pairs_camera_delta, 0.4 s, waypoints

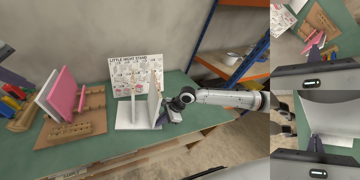R 136 199 589, -33 69 65, -3 -69 72, 6. L -359 -16 333, -14 33 93, -42 83 -36, 0. Base. Head -15 43. Camera 589, 0 -73 -69

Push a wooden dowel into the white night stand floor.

R: position x=+0 y=+0 z=+0 rotation rx=+0.1 ry=+0.1 rz=-0.2 grip=+16 | L: position x=+0 y=+0 z=+0 | base forward=+0 left=+0 turn_left=+0.0
